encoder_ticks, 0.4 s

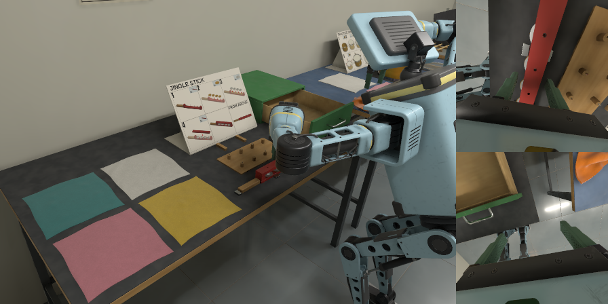R joints 14 131 35 122 128 -78 47, 394 -285 230, 0 0 -100, 0 -100 0, 110. L joints 113 78 -83 130 87 -89 -35, 387 349 47, 1 0 -100, 100 5 1, 56. Torso joints 339. Base. Camera -328 1261 749, 64 -57 -51, -65 -76 3
2203,3536,2443,3442,3507,1158,2587,110,3330,2939,1102,3529,3037,1031,1647,56,339,0,0,2048

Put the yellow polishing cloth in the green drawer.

2203,3536,2443,3442,3507,1158,2587,110,3379,2944,1158,3523,3112,958,1638,56,339,0,0,2048
